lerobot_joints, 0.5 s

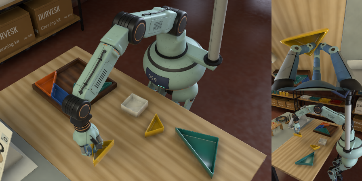R joints -7 53 58 5 64 44, 617 101 100, -7 8 -99, 77 -63 -10, 0, tips 0 -11 146, 5 3 146, -5 3 146. Torso joints 273. Base. Camera 1063 696 1130, -55 -46 -70, -64 77 1
{"j1.pos": -7.0, "j2.pos": 53.1, "j3.pos": 58.3, "j4.pos": 4.6, "j5.pos": 64.2, "j6.pos": 44.1, "grip.pos": 0, "thumb_x.pos": 0.0, "thumb_y.pos": -11.4, "thumb_z.pos": 145.7, "index_x.pos": 5.0, "index_y.pos": 3.2, "index_z.pos": 145.8, "middle_x.pos": -5.0, "middle_y.pos": 3.2, "middle_z.pos": 145.8, "t1.pos": 272.9, "forward.pos": 0.0, "left.pos": 0.0, "turn_left.pos": 0.0}

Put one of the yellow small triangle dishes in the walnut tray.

{"j1.pos": 5.0, "j2.pos": 39.5, "j3.pos": 84.3, "j4.pos": 8.4, "j5.pos": 51.1, "j6.pos": 55.8, "grip.pos": 17, "thumb_x.pos": 0.0, "thumb_y.pos": 10.8, "thumb_z.pos": 131.8, "index_x.pos": -21.6, "index_y.pos": -12.4, "index_z.pos": 121.6, "middle_x.pos": 21.6, "middle_y.pos": -12.4, "middle_z.pos": 121.6, "t1.pos": 272.8, "forward.pos": 0.0, "left.pos": 0.0, "turn_left.pos": 0.0}
